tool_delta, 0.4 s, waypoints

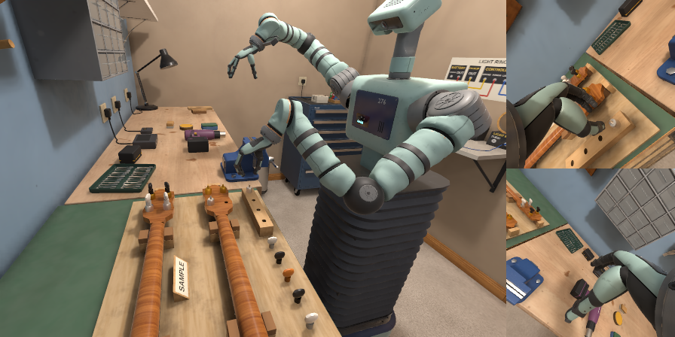R -35 65 1004, 0 100 0, -96 0 -27, 81, tips 13 -10 103, 18 89 104, 3 90 105. L 6 310 647, 0 100 0, 96 1 27, 27, tips 12 -20 104, 20 -59 105, 5 -59 105. Base. Camera 423, 2 42 91, 100 -6 0

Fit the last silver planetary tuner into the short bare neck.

R500500500 L501506503499500500501t500500500i499500500m500500500 B500500500
